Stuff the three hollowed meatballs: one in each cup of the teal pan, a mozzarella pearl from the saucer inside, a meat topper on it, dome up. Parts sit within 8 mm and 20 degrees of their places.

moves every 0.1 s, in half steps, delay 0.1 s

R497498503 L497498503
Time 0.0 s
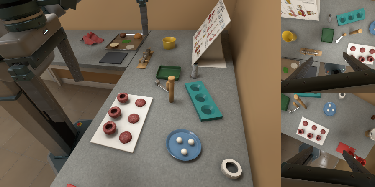C543 R448564318500600500500500400128e374484278 L494573442500600500500500400128e447518512

B502499495
B509496483
B518491466
B525486450
R506504492 B531483439
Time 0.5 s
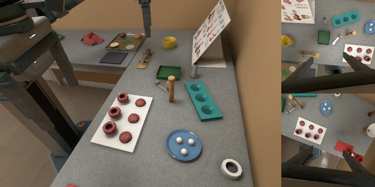C543 R445563307500600500492500400128e368484272 L501572425500600499492499400128e461518498

B535481432
L495496498 B536480429
B533480431
B529483439
B524487452
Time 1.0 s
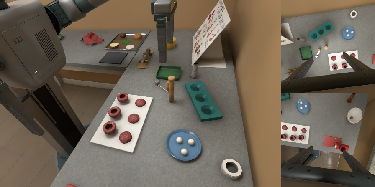C543 R431564271500600501468500405128e347484257 L514573373500600501468500405128e492518455

B516492467
B508496484
hold
hold
hold
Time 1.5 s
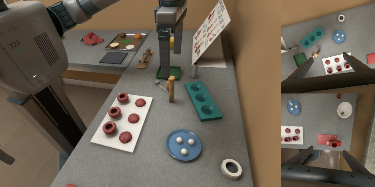C543 R426563264500600500463500407128e342484254 L515572361500600500463500407128e499518443

hold
hold
hold
hold
hold
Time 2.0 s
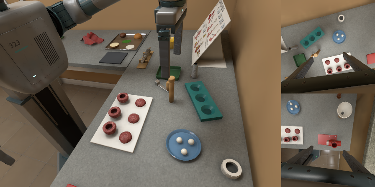C543 R427564263500600500462500407128e342484254 L515573360500600500463500407128e499518443

hold
hold
hold
L484508503500496500460
L468520505500492500460
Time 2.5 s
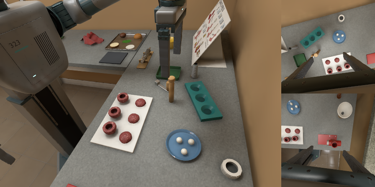C543 R427564263500600500463500407128e342484254 L515573360500600500463500407119e499518443

L444538509500486500460
L425554509500478500485
L404568510500468500500
L391576510500460500500
L387580510498454501500e506520504
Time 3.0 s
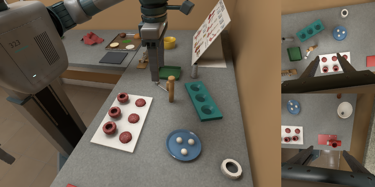C543 R426564263500600500463500407128e342484254 L499584361501600501480501402074e500521446

L387578510499452503500
L387576510499450503500
L388578511499450503500
L387580510499452503500
L389584511499452503500
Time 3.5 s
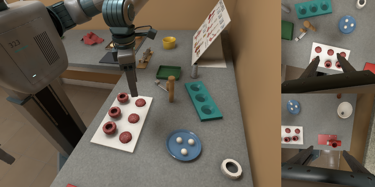C543 R426564263500600500463500407128e342484254 L476601363501600500515500401074e501526444

L389586511501456502500e503534453
L391590510500460500500e503540446
L408588509500468500500e500544445
L424582507498478501500
L451564506
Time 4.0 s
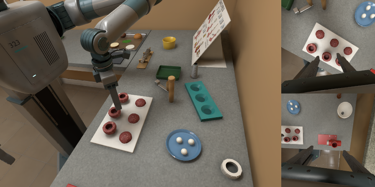C543 R426564263500600500463500407128e342484254 L456620364501600500541500409074e501534433

L472548505
L489530504
L495520504
hold
hold
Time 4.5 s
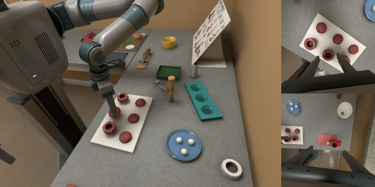C543 R427564263500600500463500407128e343484254 L452627364500600500542500409074e501539430

hold
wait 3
L499496504
hold
hold
hold
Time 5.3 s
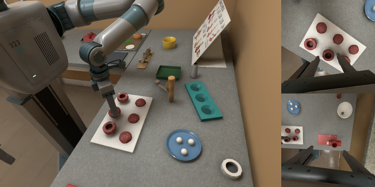C543 R426564263500600500463500407128e342484254 L452627365500600500542500409074e501539431

L499510503
L499524503
L499532503
L499532503
L499524503500500500500
L499516503
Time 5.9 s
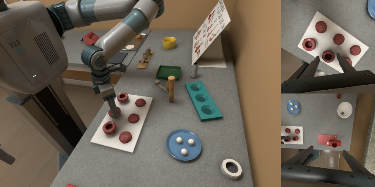C543 R427564263500600500463500407128e342484254 L452632365500600500542500409074e502543430

L499510503
hold
hold
hold
L499498503500500500475
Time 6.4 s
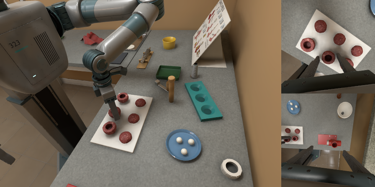C543 R426564263500600500463500407128e342484254 L452634365500600500542500409074e502545430

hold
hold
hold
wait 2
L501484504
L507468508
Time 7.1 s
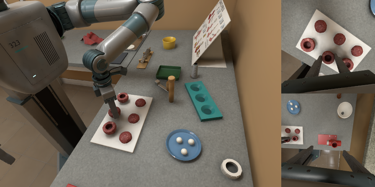C543 R427564263500600500463500407128e342484254 L452634365500600500542500409052e502544430

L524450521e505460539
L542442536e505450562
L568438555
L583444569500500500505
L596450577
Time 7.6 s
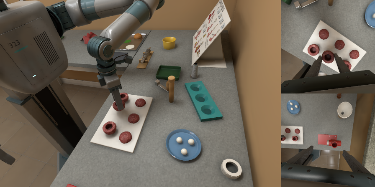C543 R426564263500600500463500407128e342484254 L462623372500600500542500409049e503535445

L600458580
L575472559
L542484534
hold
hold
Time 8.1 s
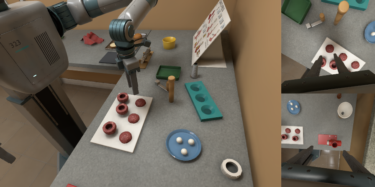C543 R427564264500600500463500407128e342484254 L476617383500600499542500409049e502533462

hold
hold
L497498503500498500525
L490500495500486500500
L483500487500472500500
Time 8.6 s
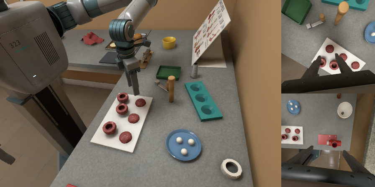C543 R427564263500600500463500407128e342484254 L476617383500600500544500410074e502533462

L477502483500460500500
L476502481500456500500
L477502483500454500500
L480500484498452501500
L480500486498452501500
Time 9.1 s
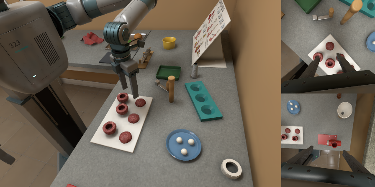C543 R426564263500600500463500407128e342484254 L471618378500600500569500428074e502533455

L481500488500452500500e500494477
L481502488500452500500
L481502488500452500500
L480504486500452500500
L481504488500452500500
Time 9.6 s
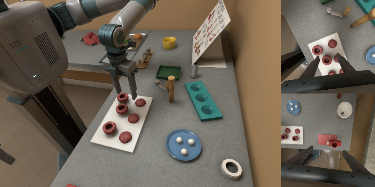C543 R426564263500600500463500407128e342485254 L467618375500600500590500456074e502532450

L483504487500452500500
L483506487500452500500
L480508486500452500500
L480512486500452500500e498502471
L478518484500454500500e500508468
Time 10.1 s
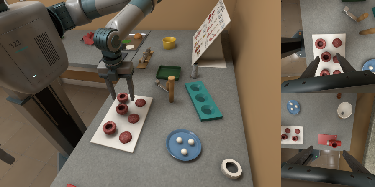C543 R427564263500600500463500407128e342485254 L464620372500600500600500490074e502533445

L478524484497460499500e500516470
L481528488497472499500e502522476
L487530492e502524482
L492524496e500516487
L496516499500500500500e502514495
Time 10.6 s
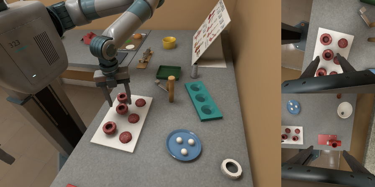C543 R427564263500600500463500407128e342484254 L461626369500600500600500509074e502537439

L498508501e502510499
Le499502498
hold
L499498503
hold
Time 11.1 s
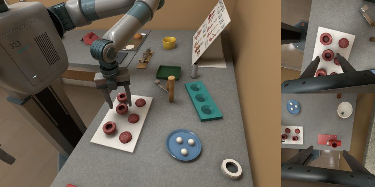C543 R426564263500600500463500407128e342485254 L461627369500600500600500509074e502537439

hold
L499510503
L499522503
L499532503
L501532502
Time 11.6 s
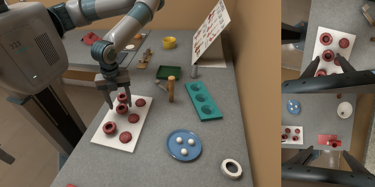C543 R426564263500600500463500407128e342485254 L460630369500600500600500509074e502539439

L501526502
L499516503
L498508501
L499504503
hold
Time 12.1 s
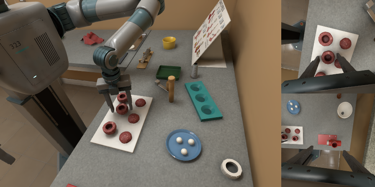C543 R426564263500600500463500407128e342485254 L461634369500600500600500509074e503542438

hold
hold
L499498503500500500476
hold
hold
hold
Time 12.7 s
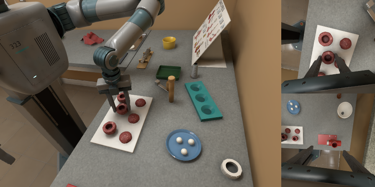C543 R426564263500600500463500407128e342485254 L461634369500600500600500509054e503542438

hold
hold
L501484504500500500496
L507468508
L524450521
L544440536
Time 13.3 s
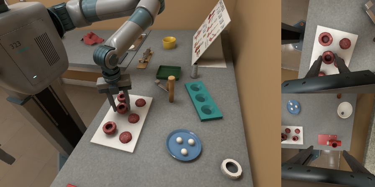C543 R427564263500600500463500407128e342485254 L461631369500600500600500509052e503540440

L567440553
L584444566e497464607
L598452574e493470613
L603458578
L607464577
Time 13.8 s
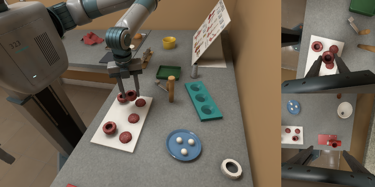C543 R427564263500600500463500407128e342484254 L477620381500600500600500509052e502533462

L608466575
L612470573
L613472571
L617476568e482498563
L618482561e486500545
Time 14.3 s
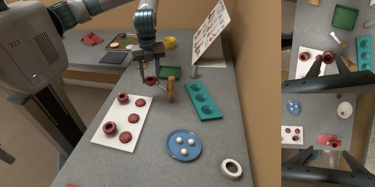C543 R427564263500600500463500407128e342484254 L500614396499600500600501509052e498532481

L623490550e492504526
L626500539e500512506
L629512523e507518485
L630524508e515524463
L627534494e520528442
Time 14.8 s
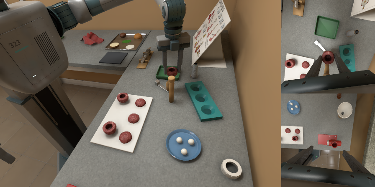C543 R427564264500600500463500407128e342485254 L527613404499600500600501509052e498535482

L619542484
L600552482
L577554484
L549550489
L528540495
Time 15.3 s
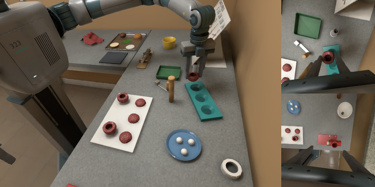C543 R427564263500600500463500407128e342485254 L549623402499600500600501509052e501542470

L510528499
L500518500
hold
hold
hold
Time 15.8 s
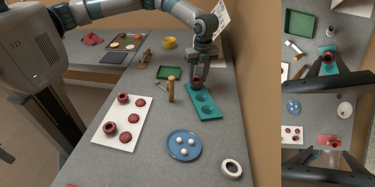C543 R427564263500600500463500407128e342485254 L551628401500600500600500509052e502544469

hold
hold
L498498501
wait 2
L498510501
L496520501
L496530501
L497530503
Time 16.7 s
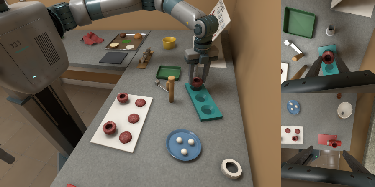C543 R427564263500600500463500407128e342485254 L551630401500600500600500509052e502546469

L499524503
L499516503
hold
L498504501498500501516
hold
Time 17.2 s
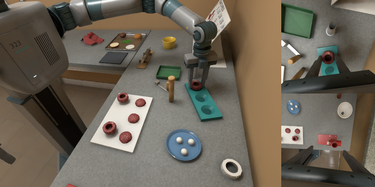C543 R427564263500600500463500407128e342485254 L551635401500600500600500509052e502548469

L499500503
hold
hold
hold
L494482502
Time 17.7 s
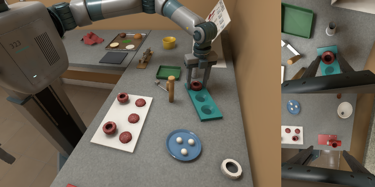C543 R427564263500600500463500407128e342485254 L551635401499600499600501509068e502548469

L488464502
L470440500
L449426499500500500506
L423420499e489450536
L401420496e486444539
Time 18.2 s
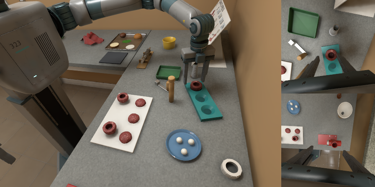C543 R427564263500600500463500407128e342485254 L544624401500600499600500509074e501541474

L382434494
L368450493
L361468491
L359480490501500502500
L358492488
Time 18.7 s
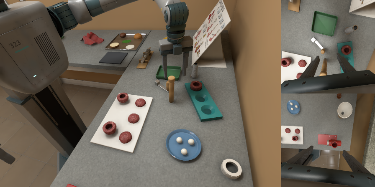C543 R426564263500600500463500407128e342485254 L518614399501600500600499509074e498533481

L358500486
L357506484e504490480
L356510480
L357512478
L359516477
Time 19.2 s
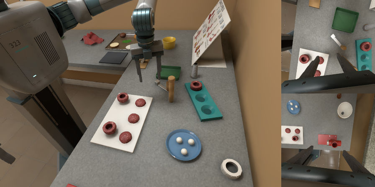C543 R427564263500600500463500407128e342484254 L489615395501600500600499509074e498531478

L361520472
L367526470e517506414
L385534472
L405540478
L436542486
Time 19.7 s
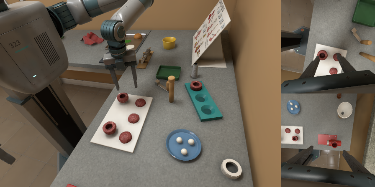C543 R426564263500600500463500407128e342485254 L463621389501600500600499509074e502533462

L464538493
L485528499
L494518502
hold
hold
